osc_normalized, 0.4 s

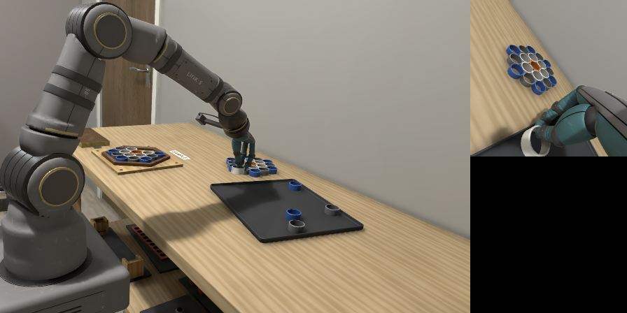R 552 83 63, 3 2 -100, 97 25 3, 0, tips 13 35 105, 19 43 105, 4 44 105. Base. Camera -71 -665 374, 60 75 -28, 79 -60 10

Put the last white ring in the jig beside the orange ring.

[-0.181, 0.557, -0.005, -0.004, -0.010, 0.225, 1.00, 0.000, 0.000, 0.000, 0.000, 0.000, 0.000, 0.000, 0.000, 0.000, 0.000, 0.000, 0.000]
